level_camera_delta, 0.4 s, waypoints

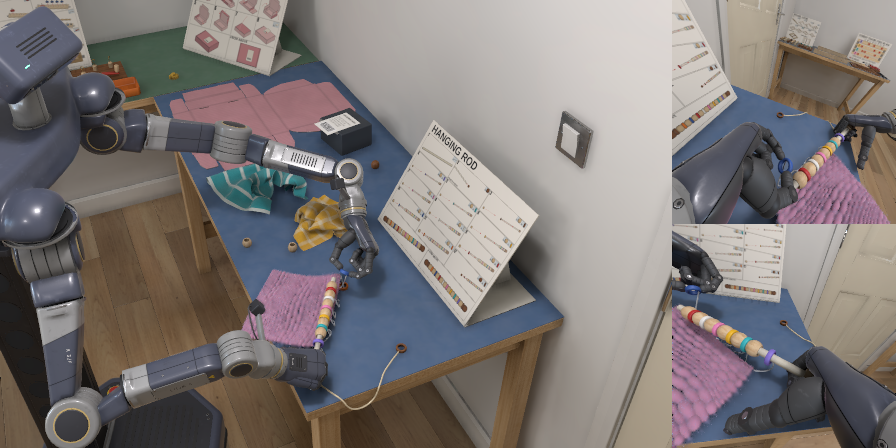R -78 1171 960, 6 90 43, 100 -7 -1, 36, tips 60 -13 115, 21 42 64, 5 33 87, -9 37 59, -15 24 69. L -6 1096 1168, -50 65 -57, -81 -12 57, 9, tips 18 -29 107, 18 -63 109, 6 -44 65, -10 -42 57, -21 -41 52. Base. Camera 1953, -1 63 78, 100 2 0

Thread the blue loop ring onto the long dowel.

R500500500500500500499t500500501i500500499m500500501r500503498l502500499 L508503516488479525491t500497498i501506497m500501501r501500500l501501501 B500500500
